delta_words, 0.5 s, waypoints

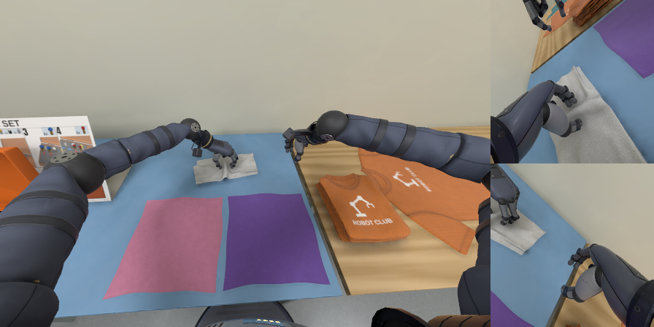R 178 418 452, -1 100 2, -19 -2 98, 44, tips 15 17 124, 24 77 125, 6 77 125, -10 40 66, -22 39 59. L -84 517 489, 1 100 1, -98 1 -20, 33, tips 15 -23 124, 24 -72 125, 6 -72 125, -10 -40 66, -21 -39 59. Base. Head -3 46. Camera 532, 0 72 70, 100 0 0

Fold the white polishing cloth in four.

R away 1 open 1t500501500i500500500m500501500r500500500l500500500 L left 1 down 4 tipaway 0 close 25t501484497i499509499m500509498r500500495l500499496 B500500500
